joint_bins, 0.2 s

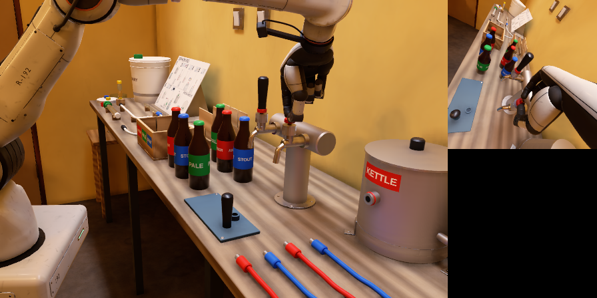R joints -4 30 66 7 97 -117, 665 182 242, -1 -1 -100, 6 100 -1, 7, tips 24 44 154, 26 83 156, 9 62 96, -14 58 85, -30 57 77. Torso joints 412. Base. Camera 449 -704 467, 7 95 -31, 100 -6 1

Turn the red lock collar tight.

126 102 166 148 67 199 0 128 128 128 128 128 128 128 128 126 127 128 126 129 128 127 128 128 128 128
